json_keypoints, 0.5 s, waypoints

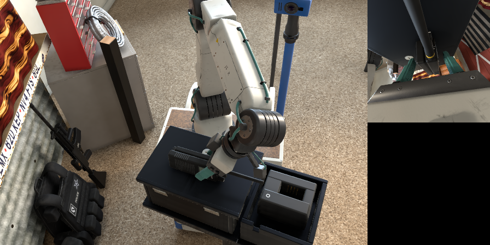R 664 38 1218, -9 -57 -82, 98 -21 4, 70. Camera 1169 170 1952, -64 -22 -73, -22 97 -11
{"arm": {"points": [674.4, 106.9, 1316.1, 620.4, 47.5, 1216.3, 708.0, 29.1, 1220.0]}}

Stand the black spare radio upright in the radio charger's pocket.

{"arm": {"points": [673.7, 106.4, 1310.9, 640.1, 43.4, 1211.4, 688.6, 33.2, 1213.8]}}
